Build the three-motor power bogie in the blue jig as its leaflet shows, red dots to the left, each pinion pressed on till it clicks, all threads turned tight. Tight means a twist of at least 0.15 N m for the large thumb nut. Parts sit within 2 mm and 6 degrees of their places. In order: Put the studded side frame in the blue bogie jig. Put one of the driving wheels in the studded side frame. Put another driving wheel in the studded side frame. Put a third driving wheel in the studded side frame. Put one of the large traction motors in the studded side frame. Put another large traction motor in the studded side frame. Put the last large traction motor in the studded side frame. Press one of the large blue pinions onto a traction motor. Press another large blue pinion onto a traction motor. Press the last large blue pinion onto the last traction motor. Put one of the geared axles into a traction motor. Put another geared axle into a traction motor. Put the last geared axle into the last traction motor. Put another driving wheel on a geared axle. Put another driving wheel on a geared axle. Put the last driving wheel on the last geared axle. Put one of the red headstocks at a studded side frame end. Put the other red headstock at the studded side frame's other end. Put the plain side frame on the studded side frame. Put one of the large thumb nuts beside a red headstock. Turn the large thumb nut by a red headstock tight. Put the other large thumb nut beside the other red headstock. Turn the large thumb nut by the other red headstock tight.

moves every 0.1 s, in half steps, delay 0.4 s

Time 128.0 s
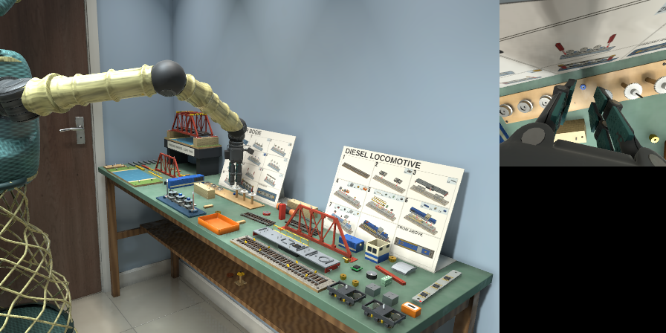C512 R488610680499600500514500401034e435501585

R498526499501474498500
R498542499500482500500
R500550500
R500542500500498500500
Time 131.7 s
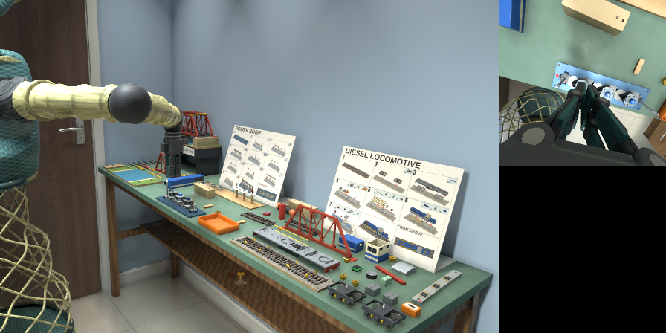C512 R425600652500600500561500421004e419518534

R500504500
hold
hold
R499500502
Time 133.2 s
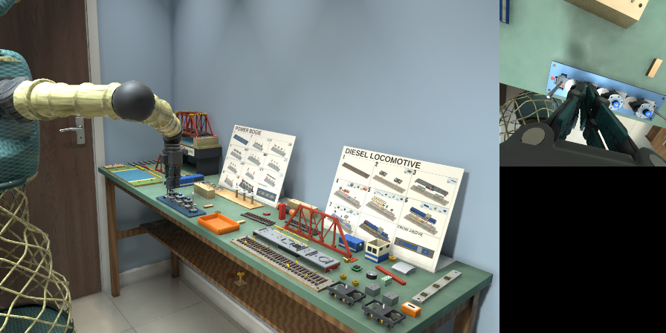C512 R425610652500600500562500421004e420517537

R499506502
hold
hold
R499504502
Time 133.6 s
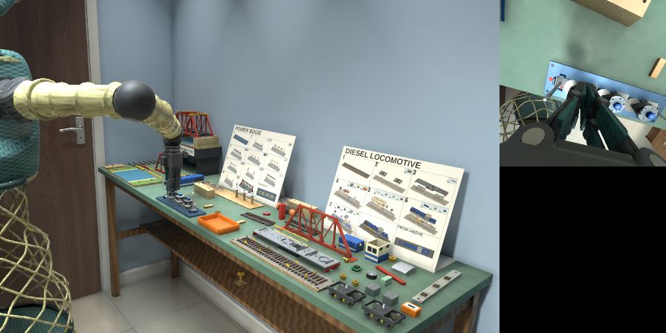C512 R425612652500600500562500421004e421516538

R499508502
R499510502
R499514502
R500516500500500500500
R500518500
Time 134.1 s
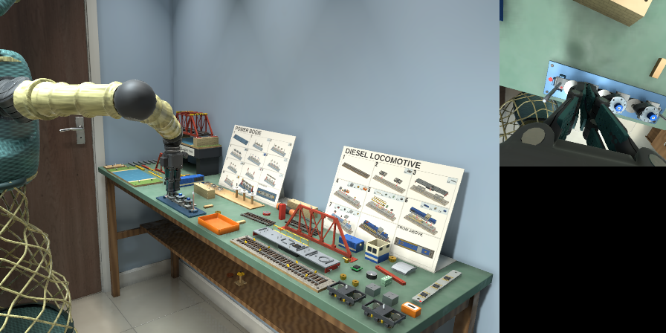C512 R425612652500600500562500421004e421516538

R499520502
R499522502
R500524500
R500528500
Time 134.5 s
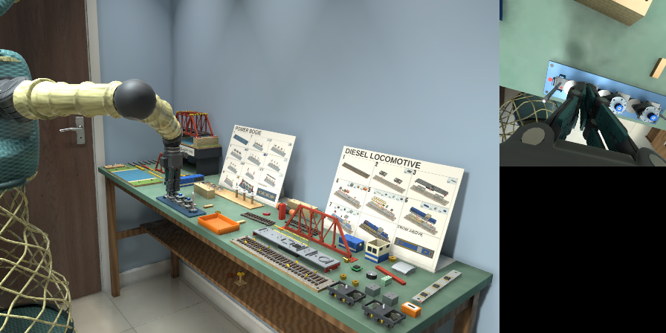C512 R425612652500600500562500421004e421516538

hold
hold
R500512500
R500500500500500500521
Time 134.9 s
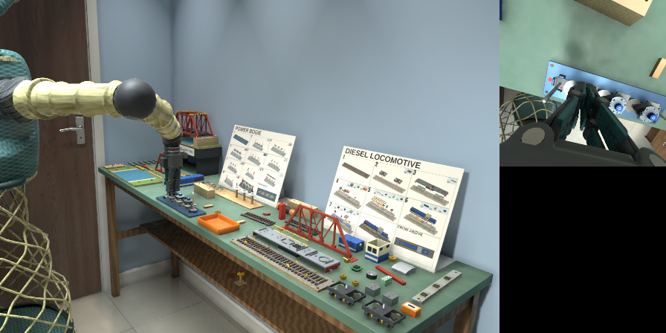C512 R425612652501600500562500421004e421516539

R499498502
R499498502
hold
R498496499
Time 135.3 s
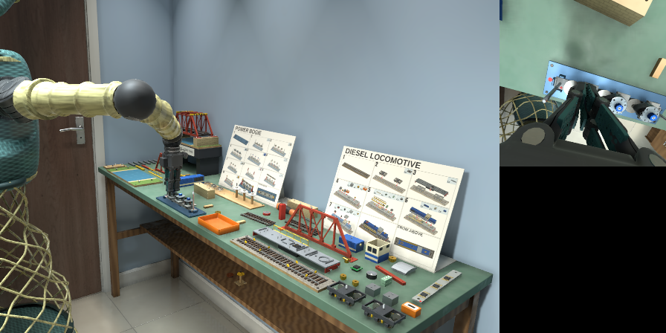C512 R425612652500600500562500421012e421516538

R500482500
R500462500
R502432501
R509414501500502500523
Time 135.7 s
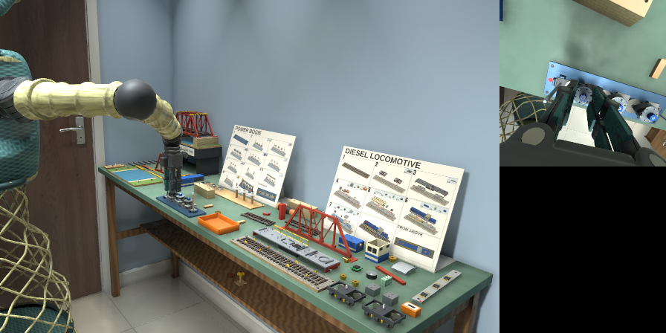C512 R425611652500600500562500421027e421516538

R531428499499520502500
R554456499499542502500
R572482500500560500500
R577494498500570500500
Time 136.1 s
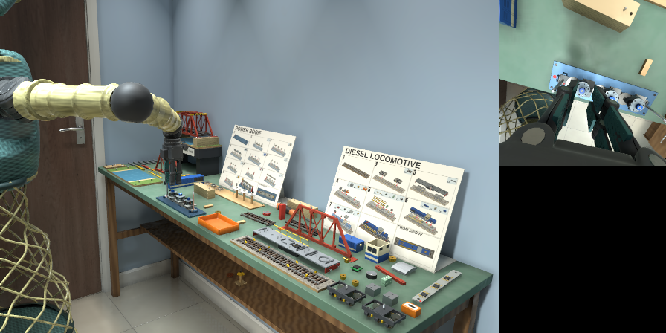C512 R426599652500600500561500421030e419518534

R578498496498578499500
R578498496498584499500
R577500498500588500500
R578500496500590500500
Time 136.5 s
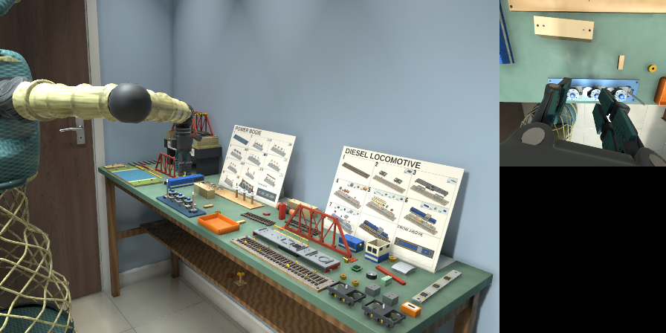C512 R443593652499600500517500401050e419517534

R578500496498594499500e510486519
R577500498498594499500
R577498498499594497500
R578498496499594497500
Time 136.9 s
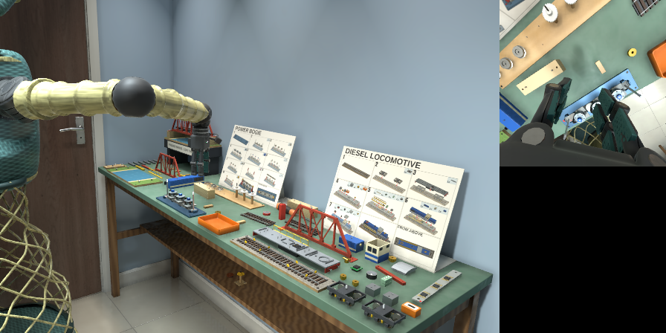C512 R458593651499600500459500409050e421513538

R578498496501592498500
R577498498500590500500
R577498498498586499500
R577498498498582499500
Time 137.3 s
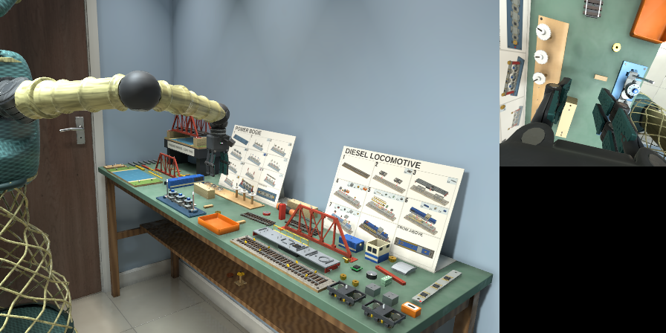C512 R475593650499600500409499458050e424509545

R577498498499576497500
R573502498499568497500
R558518499499550497500
R539536500501530498500
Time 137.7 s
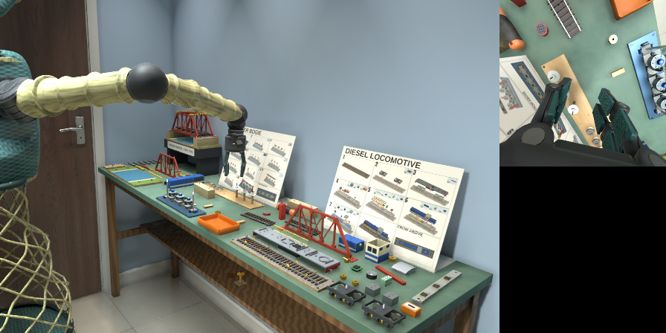C512 R493593649499600500403499523050e427503554

R519544499501514498500
R503538499
R495522501
hold
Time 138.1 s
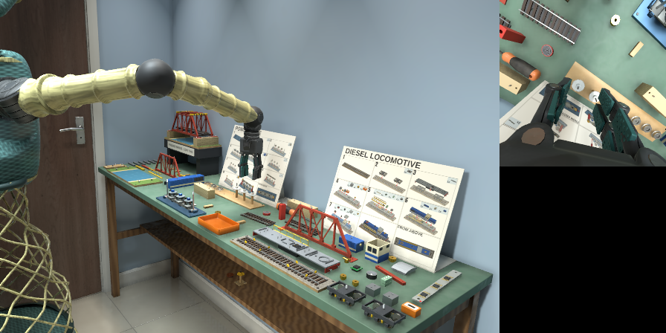C512 R507597649499600500419499559050e430501564

hold
hold
hold
hold
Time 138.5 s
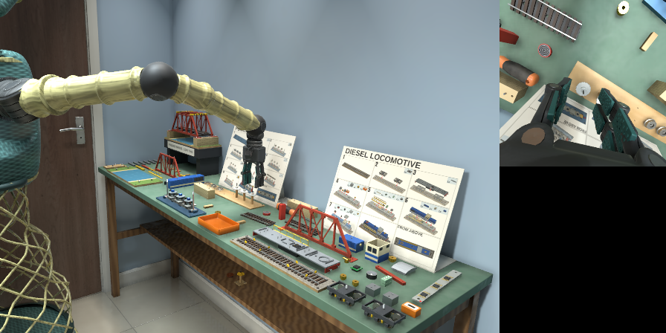C512 R508603649500600501420499560050e431502565

hold
R494498503
hold
hold
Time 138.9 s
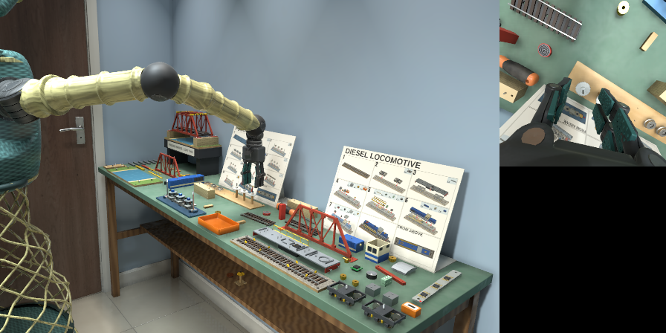C512 R507603649500600500420500560050e430502565

hold
R497514501500500500488
R496528502
R499540502
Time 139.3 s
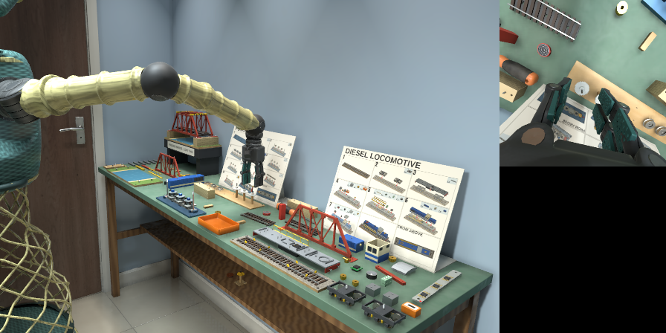C512 R507602649500600500420500560050e430502565

R500546500
R499538497
R500524500
R500512500
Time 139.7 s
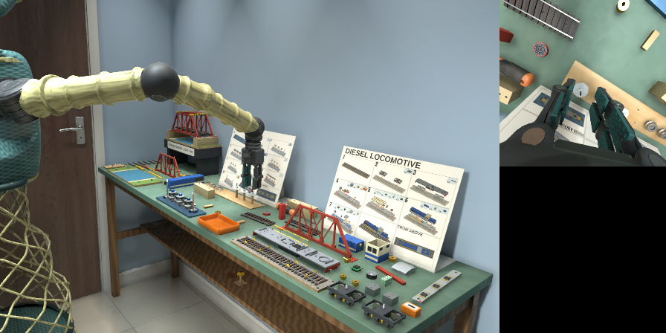C512 R507608650500600500420500560038e431503567

R498506499
hold
hold
R500500500500500500483
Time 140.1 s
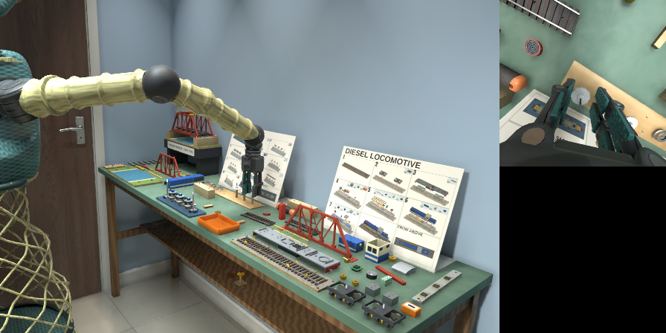C512 R507614650500600500420500560038e432505569

hold
hold
hold
hold
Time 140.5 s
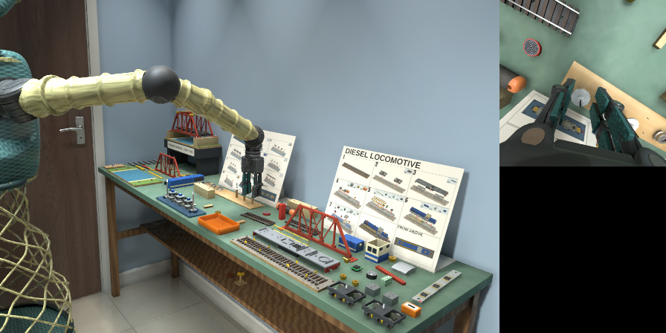C512 R507614649500600500420500560034e432505569

R494498503500500500492
hold
hold
R494482503
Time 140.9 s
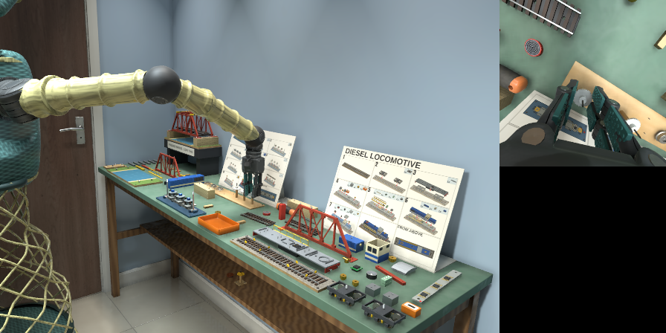C512 R507614649500600500420500560028e432505569

R494464503
R494446503
R494434503
R494418503
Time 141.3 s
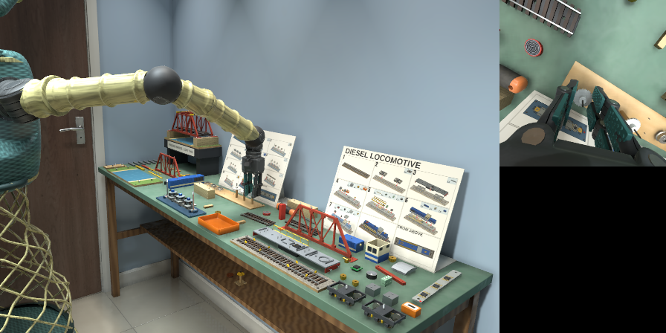C512 R507613649500600501420500560028e432504568

R492410502
R476418498497508501500
R455434490497520501500
R431462483498540499500
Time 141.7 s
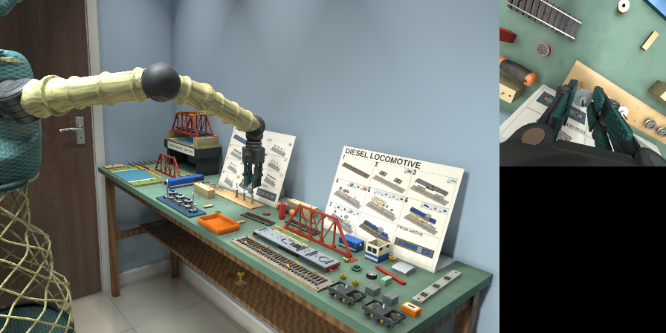C512 R507599649500600501420500560028e430501564

R413488478499562502500
R407500474499576502500e477556424
R409506473499580502500
R415508472499582502500
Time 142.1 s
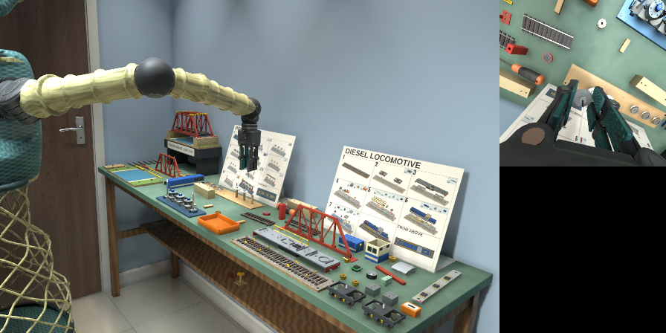C512 R496584646501600500435501576028e426499553

R416506473501584503500
R415508472501584503500
R415508472499584502500
R413506471500584500500
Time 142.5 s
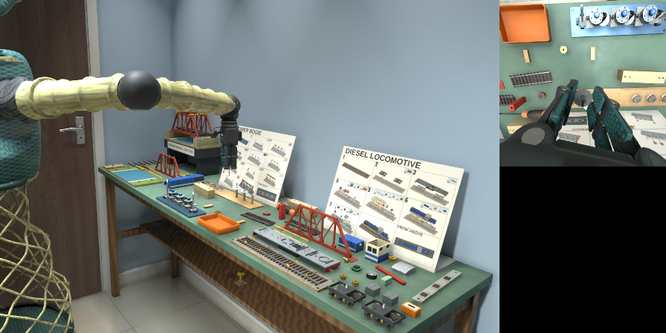C512 R478584642502600500483501598028e420512537

R411504470500582500500
R416512470501572503500
R425518478501558503500
R443526486499538502500
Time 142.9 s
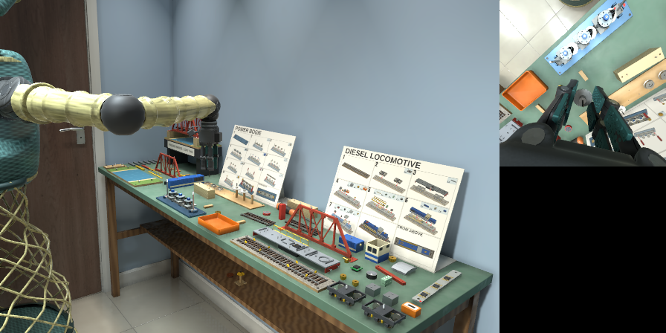C512 R457584636502600500551499586028e413530525

R466534492
R483540497
R493542500
R499538502
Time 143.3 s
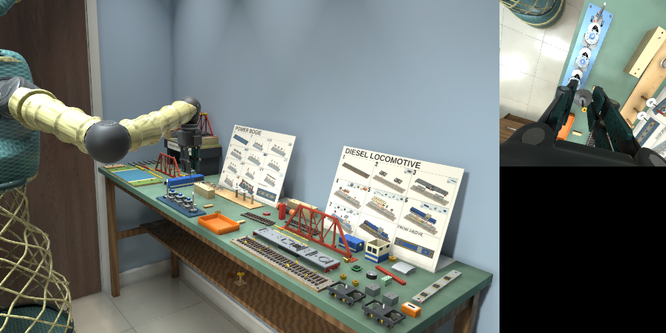C512 R444588631502600500578499563028e405544518

R500534500
R500524500
hold
R497500501
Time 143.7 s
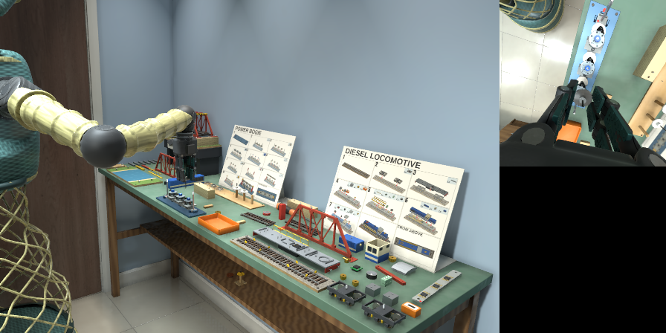C512 R442597631501600499578500562028e404546517

hold
hold
hold
hold
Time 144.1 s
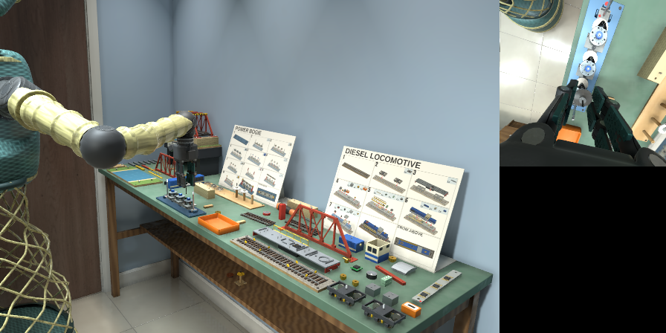C512 R442600631501600499578499562028e404546517

hold
hold
R502498501
R503500499
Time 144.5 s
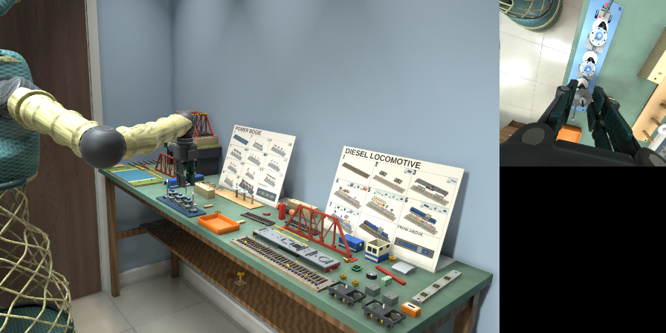C512 R442600631501600499578499562028e404546517

hold
hold
hold
hold
R500500500499502502500
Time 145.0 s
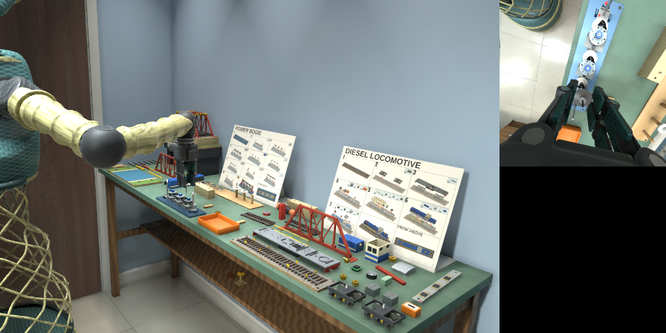C512 R442600631501600499578499562028e404546517

R501502498500504504500
R500506500
R498510499
R498510499
R499508502
R499506502
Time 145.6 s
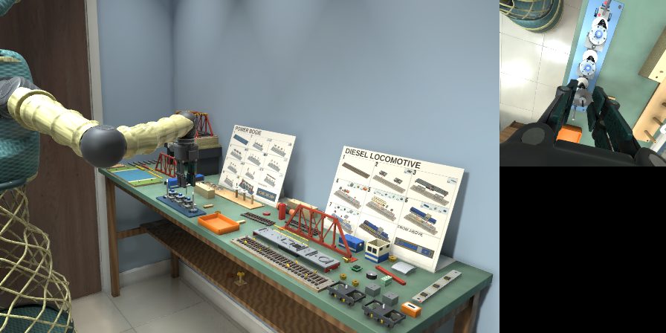C512 R443600630499600499579501561028e404546517

R499506502
R500506500
R500504500
R500504500
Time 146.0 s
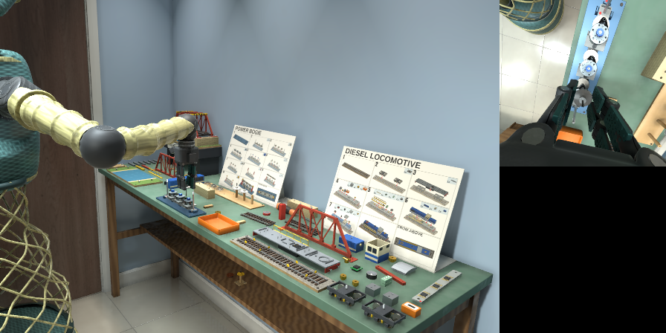C512 R443603630499600499579501561028e404546517

R500506500
R499508502
R499510502
R499510502
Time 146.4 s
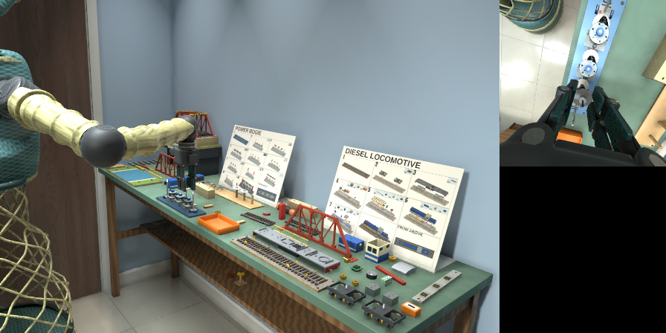C512 R443604630499600499579501561028e404546517

R498510499
R498510499
R500510500
R499510502
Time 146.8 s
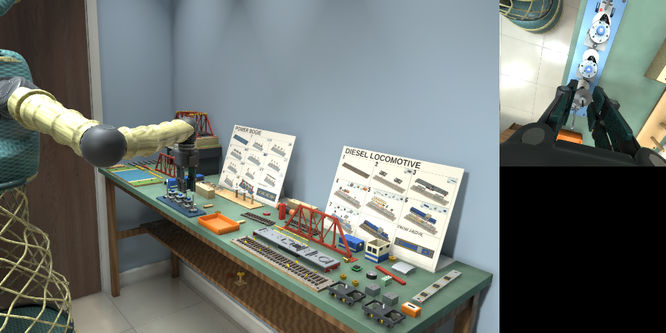C512 R443606631499600499579501561028e404545517

R499510502
R499510502
R497510501
R497508501
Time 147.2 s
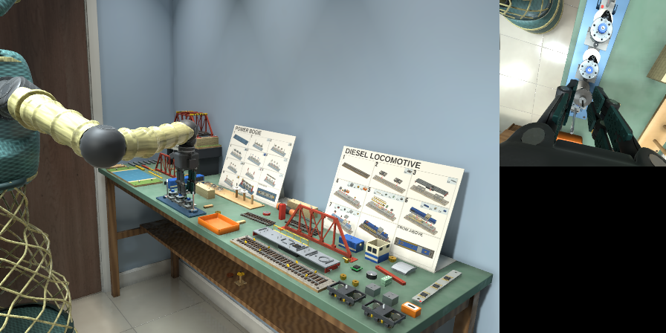C512 R442609630499600499579501561028e404545517

R500506500
R500504500
R499506502
R499508502
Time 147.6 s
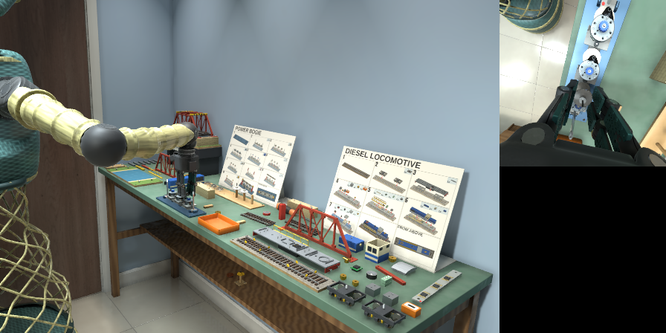C512 R442611630499600499579501561028e404545517

R499508502
hold
R499500502
hold
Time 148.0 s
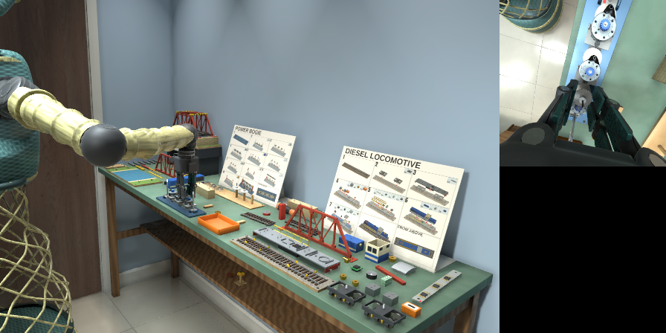C512 R442612630499600499579501561028e405545517

hold
hold
hold
hold
R499500502500500500510
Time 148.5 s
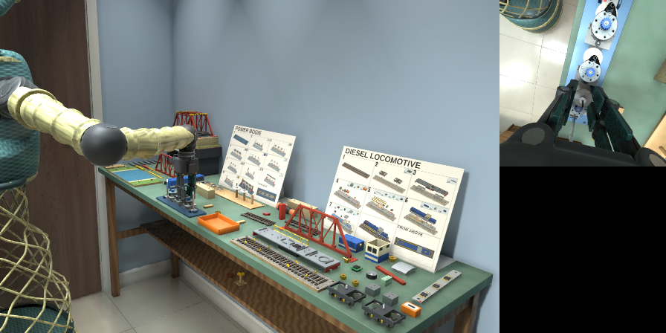C512 R442612630499600499579501561028e405545517

hold
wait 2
R500492500
R500478500
R499458502
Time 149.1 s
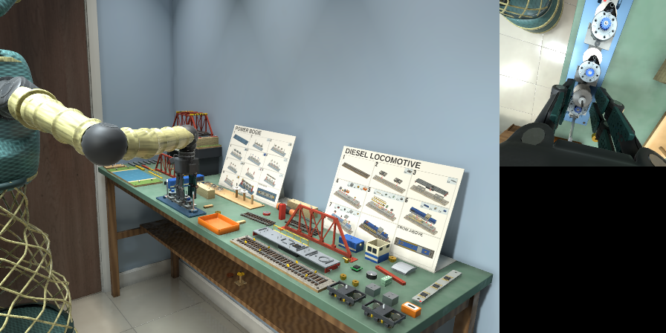C512 R442613631499600499579502561038e405544517

R501430503
R509416505500500500512
R529430517500502500500
R557456530500506500500
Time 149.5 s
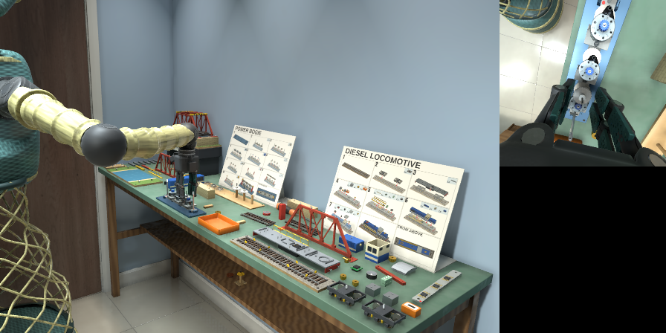C512 R442608631499600499579501561038e405545517

R583480545500510500500
R597494551500514500500
R599496552501514498500
R599498552501516498500
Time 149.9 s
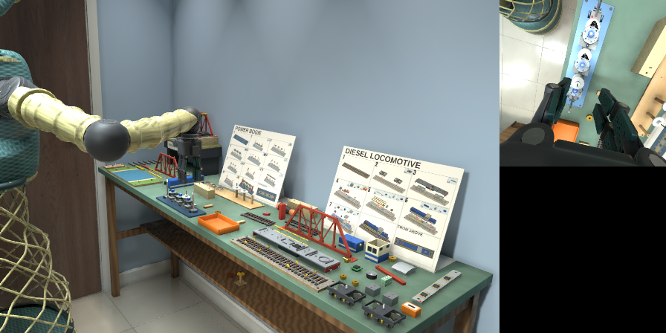C512 R452593635499600499581501558050e409538521

R603496554501516498500
R605498558501516498500
R602498556502516497500
R593502551502514497500
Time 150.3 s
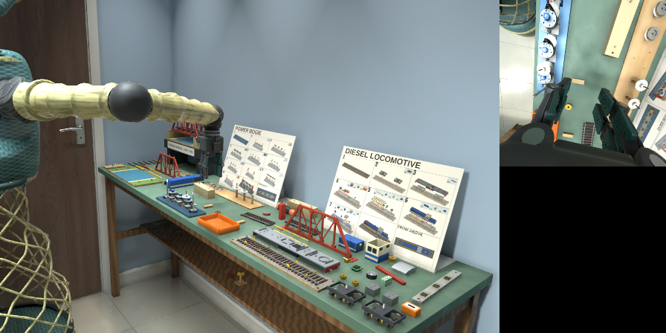C512 R474593646499600499587502549050e421510539

R569518537
R541540521499504497500
R519548506
R506540501
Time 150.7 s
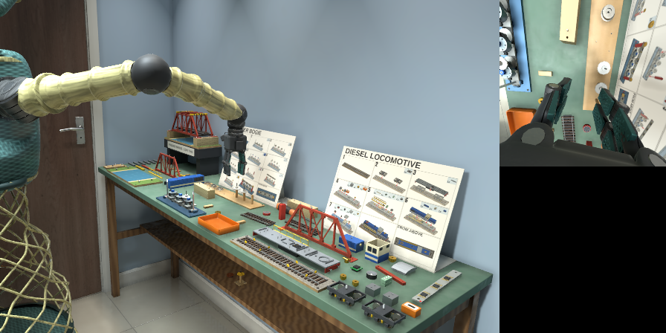C512 R495593658499600500592501540050e429496563

R499524497
hold
R497498501
hold
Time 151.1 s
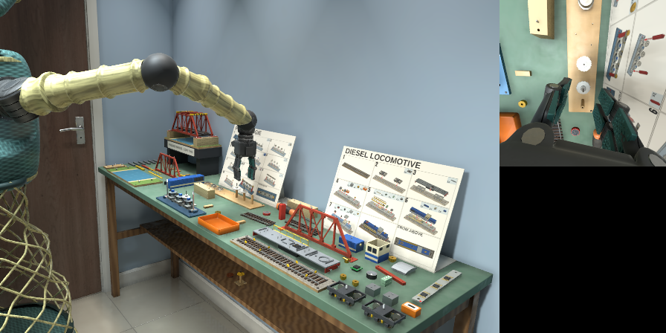C512 R499603660499600499592501539050e431497572

R496498502
hold
hold
hold
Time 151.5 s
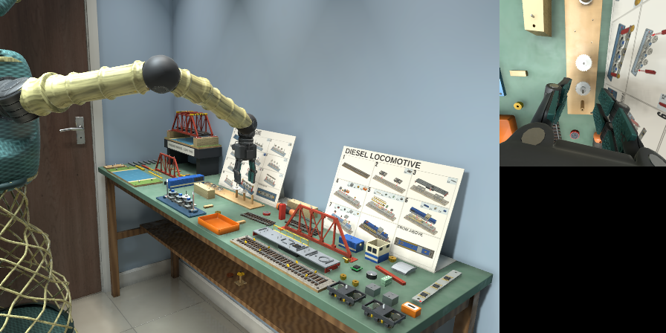C512 R499603660500600500592500539050e431497572

R499512502500500500488
R499526502
R500540500
R500544500
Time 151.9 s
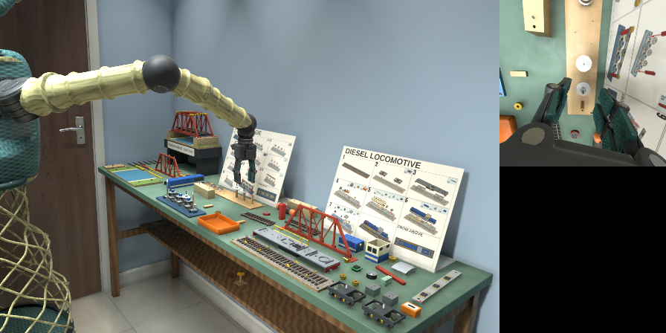C512 R499603660500600500592500539050e431497572

R500536500
R500522500
R499508502
R497502501
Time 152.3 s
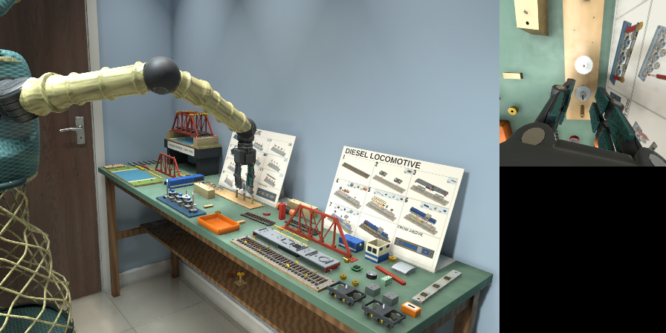C512 R499611660500600500592500539038e433500575

hold
hold
hold
R497498501500500500483
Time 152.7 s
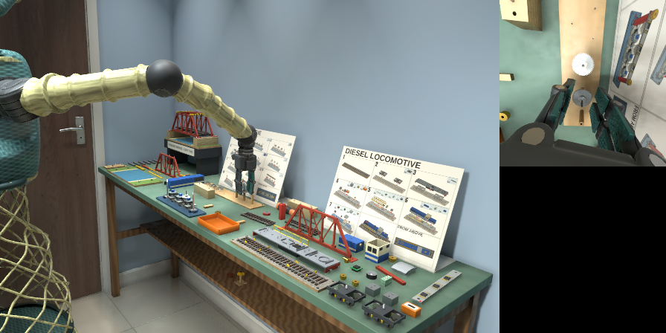C512 R499614660500600500592500539038e433501576

hold
hold
hold
R500500500
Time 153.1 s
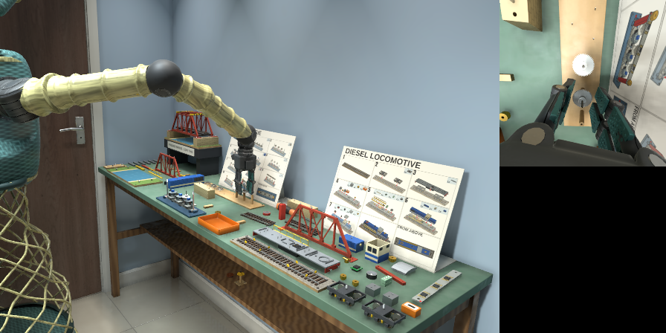C512 R499614660500600500592500539036e433501576

hold
R499500502500500500490
hold
hold
